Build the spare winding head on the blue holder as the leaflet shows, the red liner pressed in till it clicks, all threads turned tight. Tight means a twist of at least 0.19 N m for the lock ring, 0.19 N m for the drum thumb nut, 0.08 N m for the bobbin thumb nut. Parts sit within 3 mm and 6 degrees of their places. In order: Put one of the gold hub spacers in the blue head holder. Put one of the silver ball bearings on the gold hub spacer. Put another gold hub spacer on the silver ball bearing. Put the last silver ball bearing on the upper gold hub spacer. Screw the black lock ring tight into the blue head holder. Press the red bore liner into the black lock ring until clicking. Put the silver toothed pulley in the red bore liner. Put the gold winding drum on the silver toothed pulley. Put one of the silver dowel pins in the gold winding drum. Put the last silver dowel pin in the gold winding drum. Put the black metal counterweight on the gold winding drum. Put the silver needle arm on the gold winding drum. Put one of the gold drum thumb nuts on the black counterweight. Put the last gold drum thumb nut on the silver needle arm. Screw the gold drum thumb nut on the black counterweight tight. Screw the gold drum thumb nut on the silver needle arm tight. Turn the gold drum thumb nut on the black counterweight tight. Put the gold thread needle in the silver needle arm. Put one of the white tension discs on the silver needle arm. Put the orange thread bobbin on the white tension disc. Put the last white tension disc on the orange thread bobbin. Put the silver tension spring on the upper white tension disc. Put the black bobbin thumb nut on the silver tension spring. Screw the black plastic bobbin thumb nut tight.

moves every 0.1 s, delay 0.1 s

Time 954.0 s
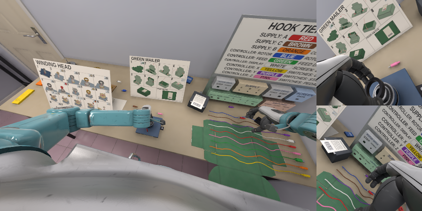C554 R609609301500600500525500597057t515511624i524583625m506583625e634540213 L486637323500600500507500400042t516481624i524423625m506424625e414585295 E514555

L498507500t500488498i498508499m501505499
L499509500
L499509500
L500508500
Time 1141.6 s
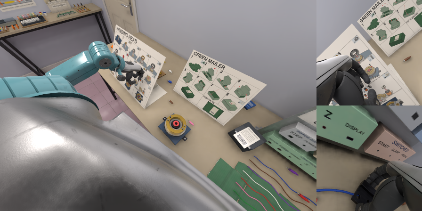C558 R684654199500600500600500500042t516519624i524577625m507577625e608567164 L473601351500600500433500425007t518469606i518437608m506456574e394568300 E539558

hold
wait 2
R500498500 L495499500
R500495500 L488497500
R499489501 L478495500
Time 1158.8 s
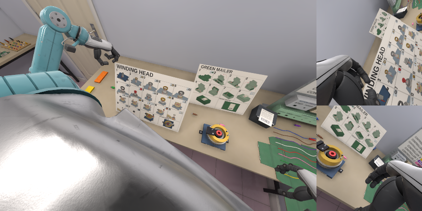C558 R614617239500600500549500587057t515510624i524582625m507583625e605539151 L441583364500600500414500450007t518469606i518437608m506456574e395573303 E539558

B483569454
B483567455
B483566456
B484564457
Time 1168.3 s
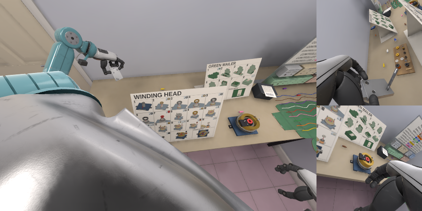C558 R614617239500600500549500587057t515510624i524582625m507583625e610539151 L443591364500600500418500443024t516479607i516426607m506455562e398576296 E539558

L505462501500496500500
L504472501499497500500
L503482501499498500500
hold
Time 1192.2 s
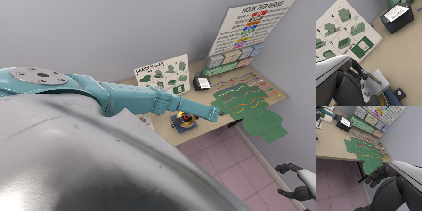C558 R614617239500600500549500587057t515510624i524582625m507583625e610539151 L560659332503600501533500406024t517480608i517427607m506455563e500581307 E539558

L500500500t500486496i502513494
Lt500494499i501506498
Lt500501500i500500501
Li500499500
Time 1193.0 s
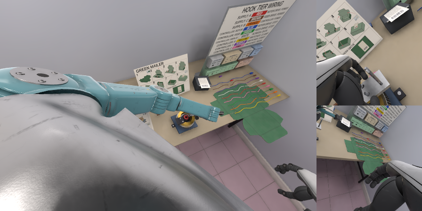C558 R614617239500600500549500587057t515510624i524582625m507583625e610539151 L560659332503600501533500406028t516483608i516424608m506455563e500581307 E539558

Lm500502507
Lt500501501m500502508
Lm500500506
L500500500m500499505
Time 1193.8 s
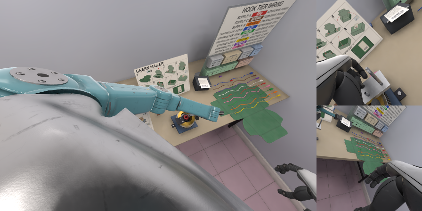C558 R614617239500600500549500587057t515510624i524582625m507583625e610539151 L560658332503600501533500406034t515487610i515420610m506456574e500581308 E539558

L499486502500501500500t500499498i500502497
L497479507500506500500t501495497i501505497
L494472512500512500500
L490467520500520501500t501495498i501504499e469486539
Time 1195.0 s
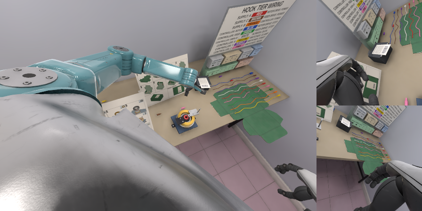C558 R614617239500600500549500587057t515510624i524582625m507583625e610539151 L545623356501600501446501416019t516478606i517430607m506456574e456559342 E539558

L458496508500532500500
L456500505500532501500
L456501504499532501500e456476496
L459502504499529501500e466475496
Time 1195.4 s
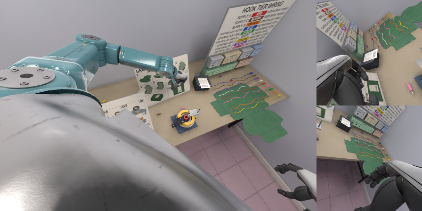C558 R614617239500600500549500587057t515510624i524582625m507583625e610539151 L527621359501600501414501450021t516478607i517428608m506456574e434550342 E539558

L463502505500526500500e475478496
L466502504500524500500
L466502504500523501500
L466502504500524501500
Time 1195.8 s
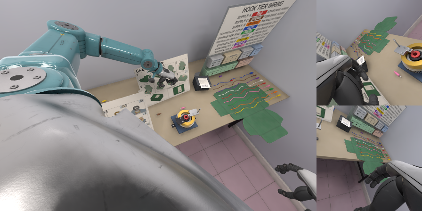C558 R614617239500600500549500587057t515510624i524582625m507583625e610539151 L512621360501600501401501485022t516478607i517428608m506456574e424543339 E539558

L462504502499525501500
L457507500499525500500
L453512498500524500500
L451517495500521500500
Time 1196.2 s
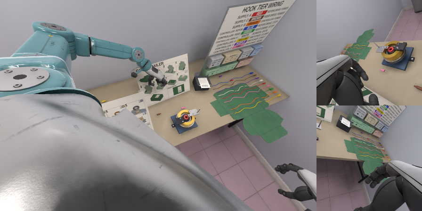C558 R614617239500600500549500587057t515510624i524582625m507583625e610539151 L495624361501600500402501520022t516478607i517428608m506456574e417544335 E539558

L450520494500519500500
L449522493500518500500
L448523493500518501500
L448523493500517501500
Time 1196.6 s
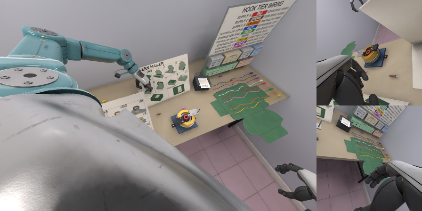C558 R614617239500600500549500587057t515510624i524582625m507583625e610539151 L474632359501600500411501546022t516478607i517428608m506456574e411545331 E539558

L449523493500517501500
L448523493500517501500
L451521493500516501500
L457518494500514501500
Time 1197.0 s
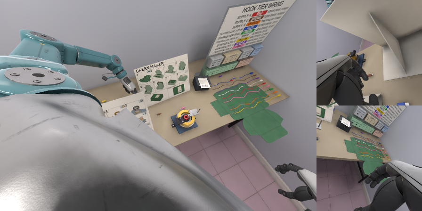C558 R614617239500600500549500587057t515510624i524582625m507583625e610539151 L452642356500600500425500566022t516478607i517428608m506456574e410547330 E539558

L467515495500511500500
L477511497500508500500
L487506498500505501500
hold
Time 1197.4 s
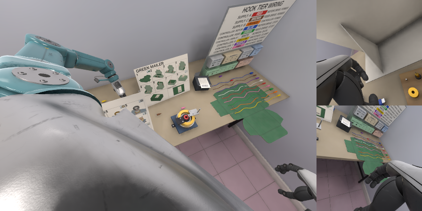C558 R614616239500600500549500587057t515510624i524582625m507583625e610539151 L439647354501600500435501576022t516478607i517428608m506456574e410550329 E539558

hold
hold
B499501500
B492506504
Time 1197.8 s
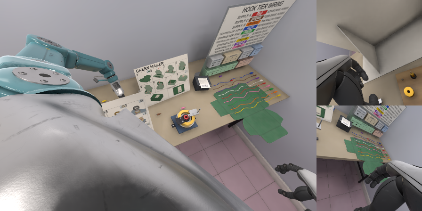C558 R614617239500600500549500587057t515510624i524582625m507583625e610539151 L438647354500600500436500577022t516478607i517428608m506456574e410549329 E539558

B480515510
B469523515
B464527517
B467525515
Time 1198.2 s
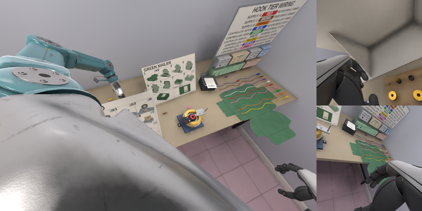C558 R614616239500600500549500587057t515510624i524582625m507583625e610539151 L439647354500600500436500577022t516478607i517428608m506456574e411549329 E539558

B477517511
hold
hold
hold
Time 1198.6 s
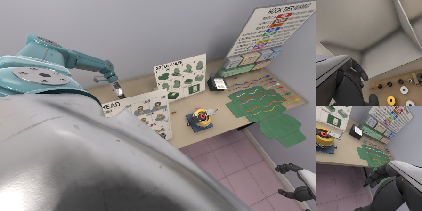C558 R614616239500600500549500587057t515510624i524582625m507583625e610539151 L438647354500600500436500577022t516478607i517428608m506456574e410549330 E539558

hold
hold
hold
hold
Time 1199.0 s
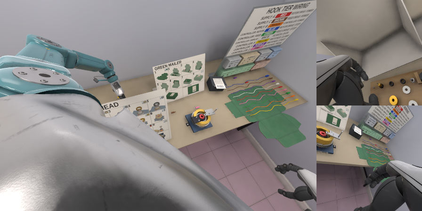C558 R614616239500600500549500587057t515510624i524582625m507583625e610539151 L439647354500600500436500577022t516478607i517428608m506456574e410549329 E539558

hold
R500503500 L500503500e498506498
R499510500e500510500 L500510500e496517495
R500519500e501517501 L500519499e495527493
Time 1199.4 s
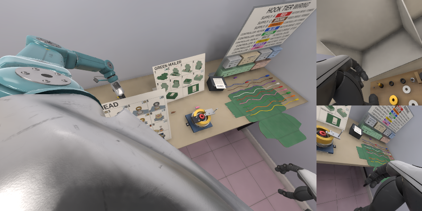C558 R614617239500600500549500587057t515510624i524582625m507583625e610539151 L438648354500600500436500577022t516478607i517428608m506456574e409551328 E539558

R500524500e501521502 L500524500e496532494
R501524501e501522502 L500525500e497533494
R500522500e501520501 L500522500e497530494
R500515500e501514501 L500515500e495524494
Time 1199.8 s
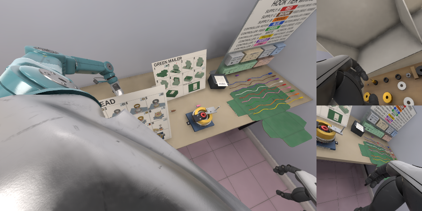C558 R613618238500600500549500587057t515510624i524582625m507583625e609539151 L437649353499600499436500577022t516478607i517428608m506456574e407556324 E539558

Re501506500 Le494515495
L500500501
hold
hold
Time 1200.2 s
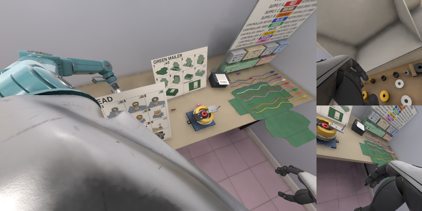C558 R613616237500600500549500587057t515510624i524582625m507583625e609537150 L437647352499600500436500577022t516478607i517428608m506456574e405556323 E539558

hold
L500501500
L500503500
L500506500
L501510500
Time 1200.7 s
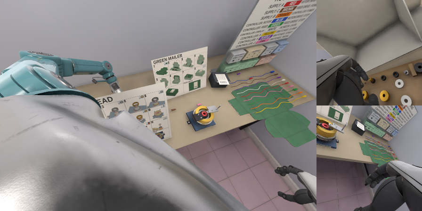C558 R613616237500600500549500587057t515510624i524582625m507583625e609537150 L437648352500600500436500577022t516478607i517428608m506456574e405557323 E539558

L501514501
L501516501
L500517500
L500517500
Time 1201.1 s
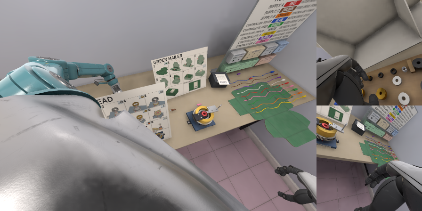C558 R613616237500600500549500587057t515510624i524582625m507583625e609537150 L437654353500600499436500577022t516478607i517428608m506456574e408563322 E539558

L500516500
L500515500
L500514500t501497500i501503500
L500510500t500498499i500502499
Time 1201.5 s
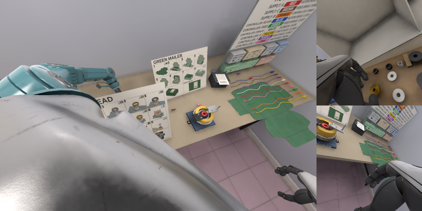C558 R613616237500600500549500587057t515510624i524582625m507583625e609537150 L437660352500600499436500577022t516478607i517428608m506456574e412568322 E539558

L500507500t500498500i500502500
Lt500498499i500502499
Lt501496499i501505499m500500497
Lt500501500i500501500m500500501
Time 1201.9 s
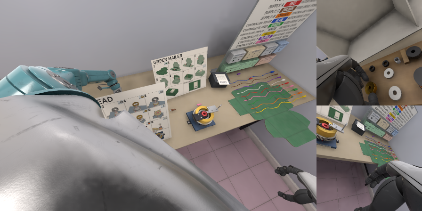C558 R613616237500600500549500587057t515510624i524582625m507583625e609537150 L437663352500600499436500577017t517476606i517431607m506456574e413570322 E539558

Lt500499500i500502500m500500499
Lt500500501i500501501m500500502
Lt501496501i501504501
Lt501496500
Lt500496500i500505500
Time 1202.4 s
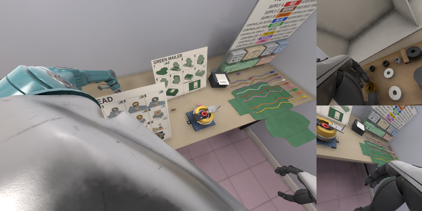C558 R613616237500600500549500587057t515510624i524582625m507583625e609537150 L437663353500600500436500577013t517473607i518435608m506456574e413570322 E539558

Lt500501500i500505500
Lt500499499i500502499m500500499
Lt500496497i501505497m500500497
Lt501491496i502507496
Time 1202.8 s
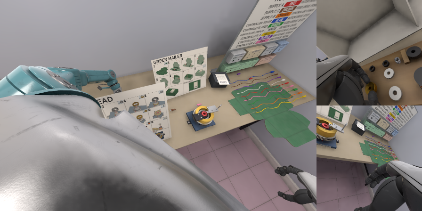C558 R613616237500600500549500587057t515510624i524582625m507583625e609537150 L437663353500600500436500577011t517473607i518437608m506456574e413570322 E539558

Lm500500497
Lt501491497i502509496m500500497
Lm500500497
Lm500500497
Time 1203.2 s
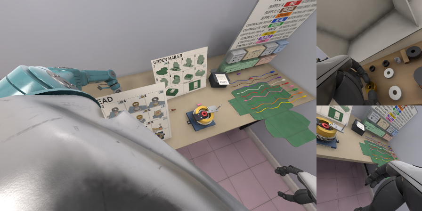C558 R613616237500600500549500587057t515510624i524582625m507583625e609537150 L437663353500600500436500577010t518471607i519437608m506456570e413570322 E539558

hold
Lm500500497
hold
L500498500
L500494500m500500497
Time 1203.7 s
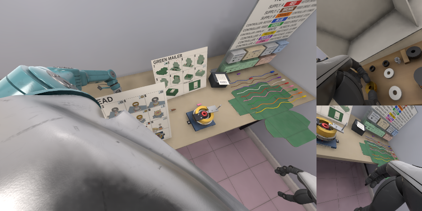C558 R613616237500600500549500587057t515510624i524582625m507583625e609537150 L437663353500600500436500577010t518471607i519437608m506456566e413569322 E539558

L501488501500499499500
L504482501500498499500
L509475503500496500500m500499499
L515470505500494500500
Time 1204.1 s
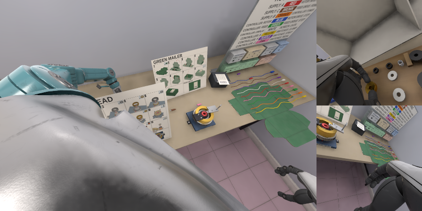C558 R613616237500600500549500587057t515510624i524582625m507583625e609537150 L438657353500600500434500575010t518471607i519437608m506456563e409564322 E539558

L523466508500490500500
L529465509500487500500
L532463510500486500500
L534463510500486499500
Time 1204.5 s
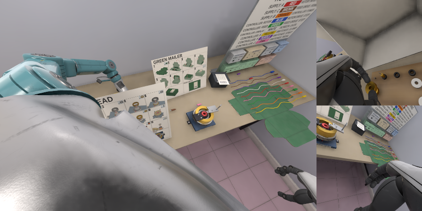C558 R613616237500600500549500587057t515510624i524582625m507583625e609537150 L449643356499600500424499565010t518471607i519437608m506455563e405555323 E539558

L534463511500486499500
L534463511499486499500
L534463511499485499500
L534463511500485500500
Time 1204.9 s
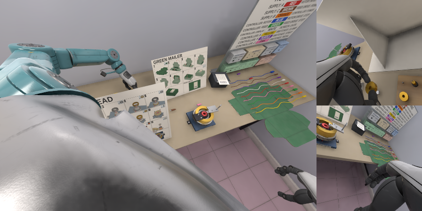C558 R613616237500600500549500587057t515510624i524582625m507583625e609537150 L463627360500600500412500548010t518471607i519437608m506455563e404549325 E539558

L534463510500486500500
L535462510500486499500
L535463511500485499500
L534463511500485500500
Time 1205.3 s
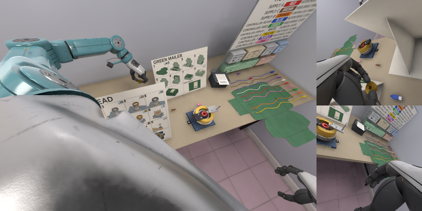C558 R613616237500600500549500587057t515510624i524582625m507583625e609537150 L478611365500600500404500528010t518471607i519437608m506455563e406548327 E539558

L534463510500486500500
L535463510500486499500e515503511
L534463511500485499500
L534463511500485500500
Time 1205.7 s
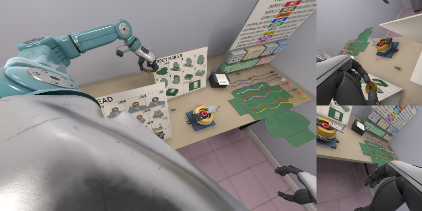C558 R613616237500600500549500587057t515510624i524582625m507583625e609537150 L492595369500600500400500507010t518471607i519437608m506455563e413549331 E539558

L534463510500485500500
L534464510500485500500
L533468507500484500500
L531474504500481500500
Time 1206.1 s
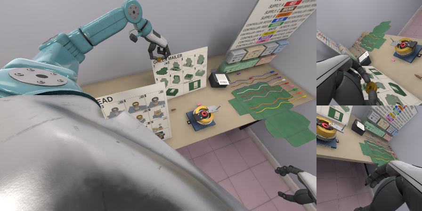C558 R613616237500600500549500587057t515510624i524582625m507583625e609537150 L506580373500600500401500485010t518471607i519437608m506455563e425551338 E539558

L527484498500477500500
L524494493500474499500
L522503487501470499500
L520508484500468500500
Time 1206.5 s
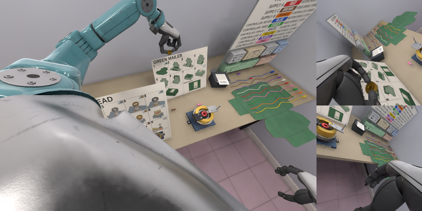C558 R613616237500600500549500587057t515510624i524582625m507583625e609537150 L517575372500600500412500453010t518471607i519437608m506455563e432552340 E539558

L519510483500467500500
L519511484500467499500
L520511483500467499500t501491495i500509497
L520511483500466500500
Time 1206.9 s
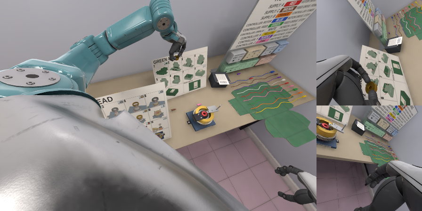C558 R613616237500600500549500587057t515510624i524582625m507583625e609537150 L525579365500600500444500417010t518471607i519437608m506455563e445557341 E539558

L519511483500466501500
L519511483500467501500e548507497
L520512483500468500500e544493499
L520514482500470500500e539474503
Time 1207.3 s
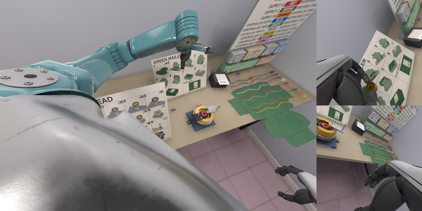C558 R613616237500600500549500587057t515510624i524582625m507583625e609537150 L534584357500600499489499401010t518471607i517436609m506455563e464559341 E539558

L519518481500474500500e536468503
L518523479500478500500e534475499
L519530476500483500500e533486494
L520535474500488500500e533494490
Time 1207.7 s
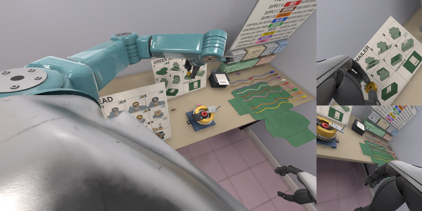C558 R613616237500600500549500587057t515510624i524582625m507583625e609537150 L542593349500600500524500403010t518471607i517436609m506455563e479549340 E539558

L519538473500491500500e532499487
L519539473500492500500e531509483
L520538473500492499500e530519479
L520539473499492500500e528524476
